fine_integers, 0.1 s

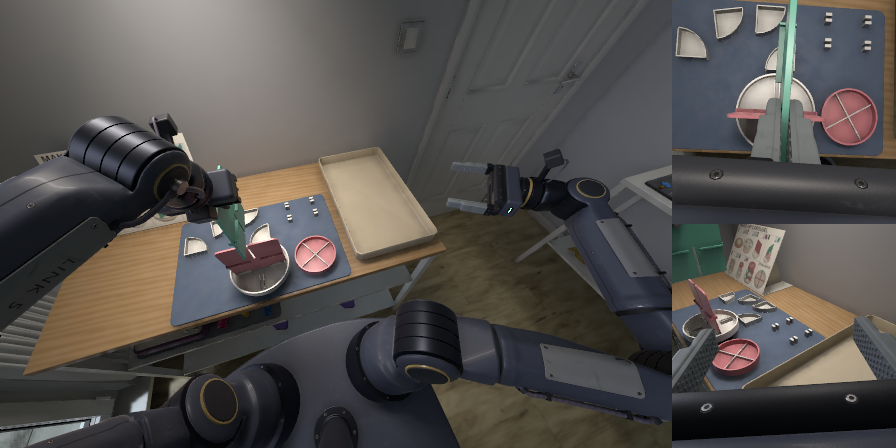R 323 -406 324, 61 78 -13, 79 -61 6, 110. L 389 103 357, 53 -2 -85, -4 -100 0, 5. Base. Camera 40 -24 689, 57 -18 -81, -30 -95 0
32257,-40572,32370,-17992,-9427,-16222,11000,38857,10310,35709,30065,-605,8647,458,0,0,0

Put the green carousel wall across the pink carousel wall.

32267,-40571,32368,-18005,-9435,-16224,11000,38156,10649,35625,30184,-76,8674,0,1,1,1
